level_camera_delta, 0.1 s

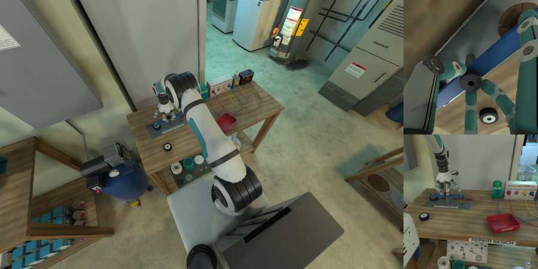R -234 817 691, 0 100 0, 36 0 -93, 31, tips 0 -24 146, 93 -30 144, 13 19 146, -14 20 146, -93 -30 144. Camera 1746, 0 83 55, 100 0 0

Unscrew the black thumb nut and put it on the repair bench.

R500499499500508501504t500498500i503499498m501501500r499501500l497499498
